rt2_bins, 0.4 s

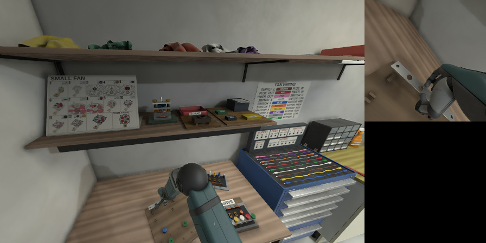R 594 275 51, 2 -4 -100, 87 49 0, 10, tips 18 29 107, 18 63 108, 6 44 67. Base. Camera 32 170 872, 92 -4 -39, -4 -100 0

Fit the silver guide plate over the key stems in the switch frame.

0 165 66 141 129 130 95 255 128 128 128 128 128 128 128 128 126 128 128 128
